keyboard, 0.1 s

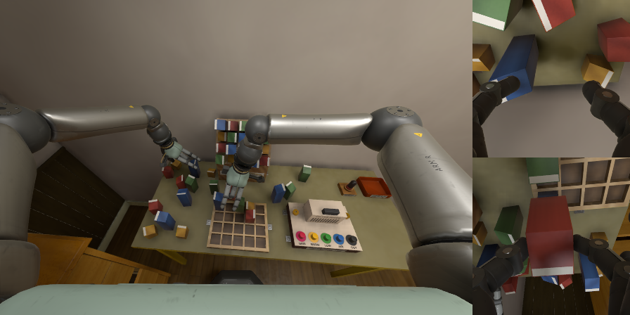R -21 563 323, -26 97 1, -7 -1 -100, 34, tips 0 -27 144, 23 78 145, 0 25 146, -23 78 145. L -287 616 511, 4 98 17, -97 0 23, 60, tips 0 40 145, 23 -102 129, 0 -38 147, -23 -103 129. Base. Camera 767, 0 75 66, 100 0 0

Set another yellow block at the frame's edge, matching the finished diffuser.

R> a1 f16 w1 x15 L> a15 f3 w17 i1 e1 l1
